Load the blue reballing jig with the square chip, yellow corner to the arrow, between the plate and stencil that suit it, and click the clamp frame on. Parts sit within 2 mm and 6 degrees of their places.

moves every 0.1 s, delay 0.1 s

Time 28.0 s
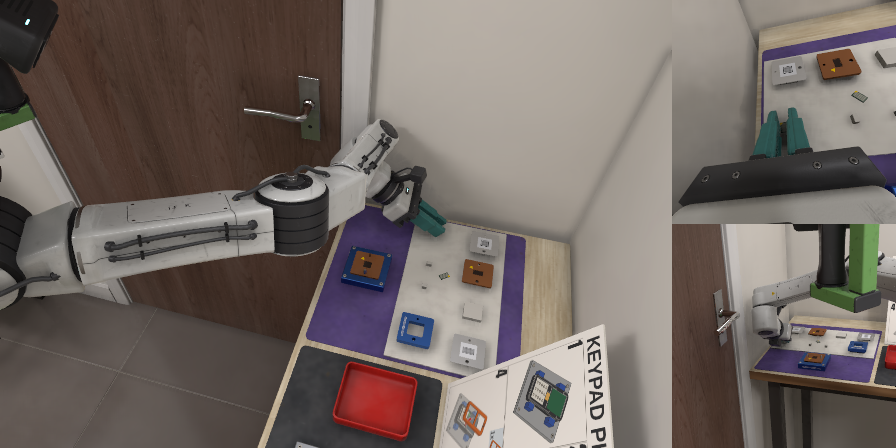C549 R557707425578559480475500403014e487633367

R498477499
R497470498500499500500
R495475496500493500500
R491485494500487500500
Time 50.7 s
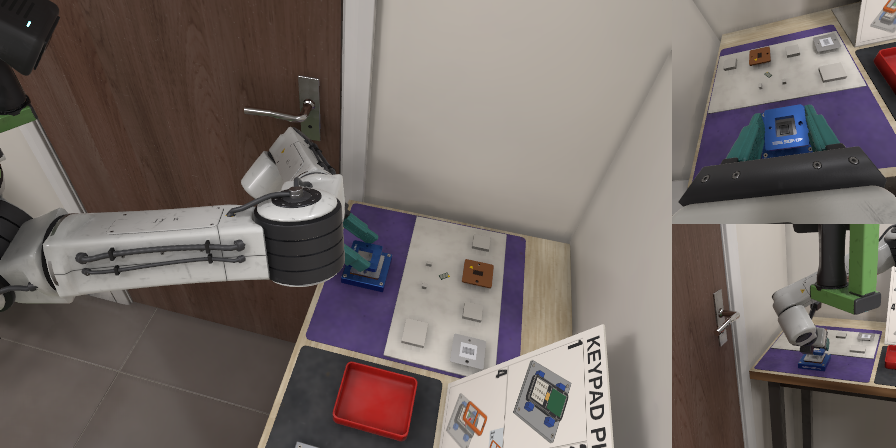C549 R517697401577560478472500404057e491618345

hold
R500501500
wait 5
R501500499
R503500499
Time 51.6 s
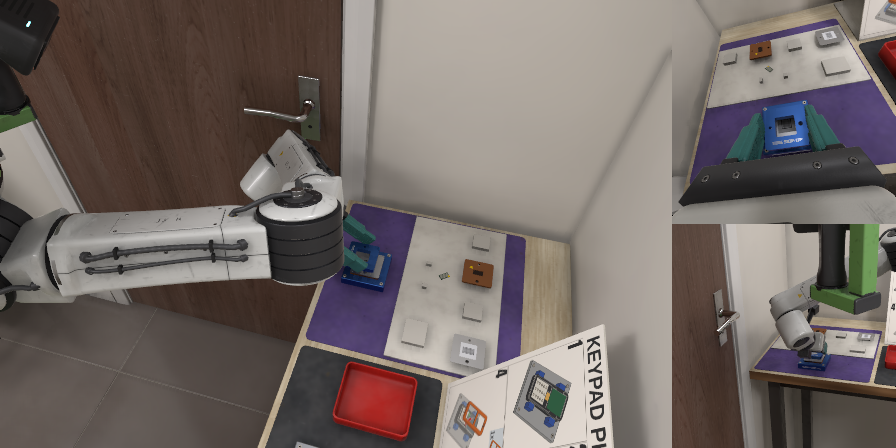C549 R517699401577560478472500404057e491620346

R504500499
R504500498
R504501498
R504501499
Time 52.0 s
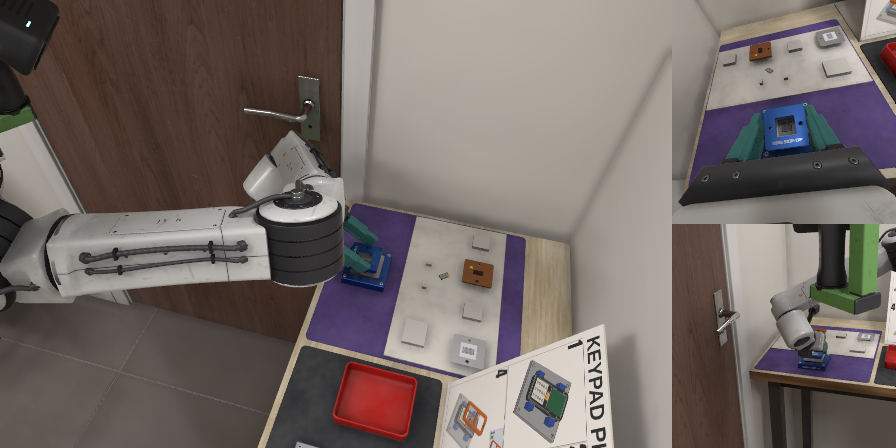C549 R519699400577560478472500404057e491620345

R503502499
R502504499
R501505500
R500505500
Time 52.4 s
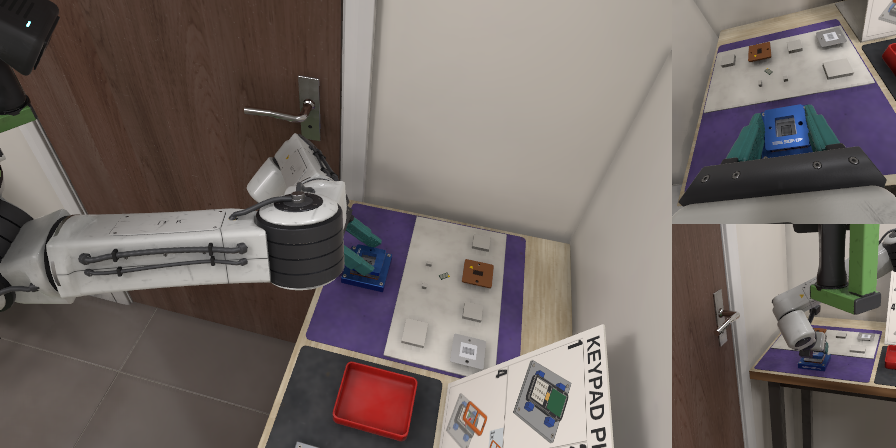C549 R520700400577560478472500404057e491620345

R499506500
R500500500
hold
hold
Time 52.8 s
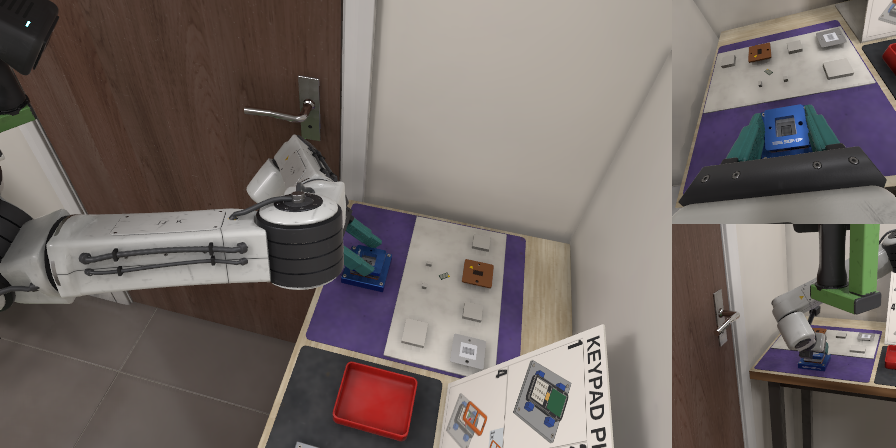C549 R520700400577560478472500404057e491620345

R499500500
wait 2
R498498501500499501500
R496496502
R494495502
